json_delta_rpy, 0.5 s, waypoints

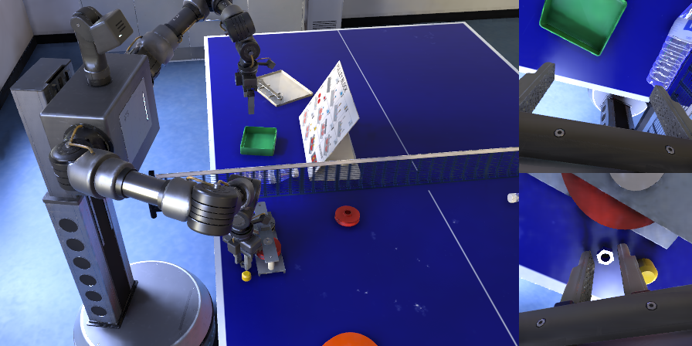R 456 -175 14, 0 0 -100, 84 -55 0, 28. L 401 378 236, -1 0 -100, 27 -96 0, 110. Camera 642 -1153 1160, -10 77 -63, 99 12 -1

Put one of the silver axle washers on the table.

{"right": {"position": {"x": 12.1, "y": 8.6, "z": 66.0}, "rotation": {"roll": 0.1, "pitch": 0.0, "yaw": -14.4}, "grip": 0.35}, "left": {"position": {"x": 0.0, "y": 0.1, "z": 0.0}}}
